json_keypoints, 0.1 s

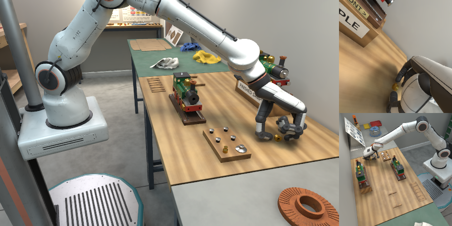R 647 -481 853, -14 -29 -95, 86 -51 3, 18, tips 24 39 154, 24 95 157, 8 61 105, -14 57 94, -30 55 85. Base. Camera 89 -829 1260, 39 79 -48, 90 -44 1
{"arm": {"points": [664.6, -445.8, 966.2, 631.1, -471.2, 852.2, 663.7, -490.3, 853.2], "thumb": [24.1, 38.9, 154.2], "index": [23.9, 94.9, 157.0], "middle": [8.4, 61.3, 104.9], "ring": [-14.1, 57.0, 93.6], "little": [-30.1, 55.2, 84.8]}, "base": [0.0, 0.0, 0.000]}

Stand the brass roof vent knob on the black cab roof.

{"arm": {"points": [672.3, -432.9, 960.6, 631.0, -472.6, 853.5, 663.3, -491.5, 854.5], "thumb": [24.1, 38.4, 154.3], "index": [23.8, 93.9, 156.8], "middle": [8.3, 61.5, 105.2], "ring": [-14.3, 57.6, 93.1], "little": [-29.6, 55.3, 84.8]}, "base": [0.1, 0.1, 0.000]}
